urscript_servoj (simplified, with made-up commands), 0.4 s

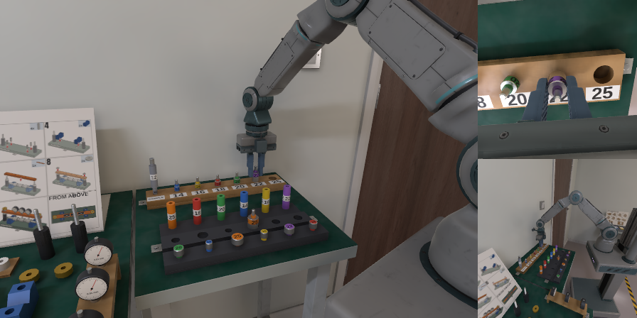R joints 11 47 10 89 -10 45 20, 633 -47 47, 0 0 -100, -30 -95 0, 21. Torso joints 518. Base. Camera 12 471 392, 76 -55 -35, -59 -81 1
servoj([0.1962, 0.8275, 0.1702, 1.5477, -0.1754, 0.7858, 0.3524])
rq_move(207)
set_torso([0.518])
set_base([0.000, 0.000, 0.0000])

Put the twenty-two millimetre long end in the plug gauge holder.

servoj([0.1926, 0.8458, 0.1661, 1.5484, -0.1778, 0.7669, 0.3548])
rq_move(255)
set_base([0.000, 0.000, 0.0001])
